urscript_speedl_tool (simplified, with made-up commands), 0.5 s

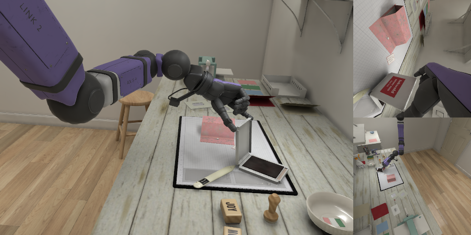R 189 310 721, 60 60 -52, 61 8 79, 64, tips 15 -10 122, 15 103 119, 7 36 87, -8 31 78, -18 32 70. Base. Camera 434, 2 39 92, 100 -4 0

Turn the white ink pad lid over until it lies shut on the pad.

speedl(in_tool([0.007, 0.002, 0.020, -0.02, -0.14, 0.00]), a=5)
rq_move(79)
set_thumb([0.000, 0.000, 0.000])
set_index([0.000, 0.000, 0.000])
set_middle([0.000, 0.000, 0.000])
set_ring([0.000, 0.000, 0.000])
set_little([0.000, 0.000, 0.000])
set_base([0.000, 0.000, 0.000])
